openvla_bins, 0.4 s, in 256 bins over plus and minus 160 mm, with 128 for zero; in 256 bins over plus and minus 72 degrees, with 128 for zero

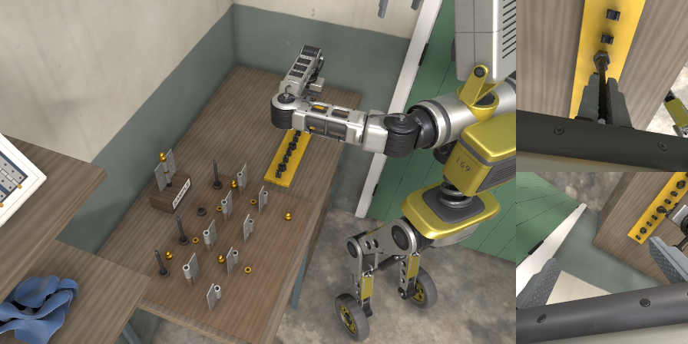R 418 -485 1215, 0 65 76, -92 30 -26, 110. L 166 -237 1466, -1 65 76, 93 29 -23, 9. Base. Camera 1082, 0 -65 -76

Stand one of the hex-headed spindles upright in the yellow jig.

128 128 128 128 128 128 255 127 132 133 128 129 129 0 128 128 128
